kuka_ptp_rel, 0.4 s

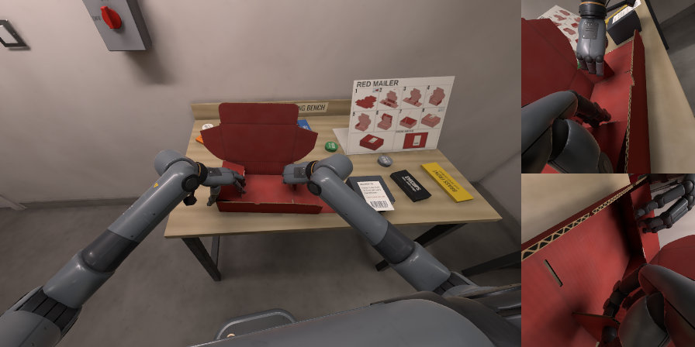R joints 2 38 -21 116 39 -55 -57, 555 -213 40, 54 -21 -81, 26 96 -8, 0, tips 17 32 106, 24 47 106, 6 45 63, -14 43 57. L joints 24 34 -37 113 56 -69 -20, 506 32 69, 2 -3 -100, -33 94 -4, 96, tips 16 15 120, 29 -102 125, 6 -107 125, -18 -106 121. Torso joints 668. Base. Head -10 50. Camera 122 -13 619, 64 -11 -76, -17 -98 0

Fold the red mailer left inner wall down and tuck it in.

R: PTP_REL {A1 -0.03, A2 0.00, A3 0.00, A4 0.07, A5 -0.06, A6 -0.02, A7 0.04}
L: PTP_REL {A1 1.98, A2 0.63, A3 0.48, A4 -2.47, A5 4.93, A6 -1.08, A7 -5.87}
L: SET_thumb({thumb_x 2.1, thumb_y -1.7, thumb_z 1.3})
L: SET_ring({ring_x 0.2, ring_y -0.1, ring_z -1.3})
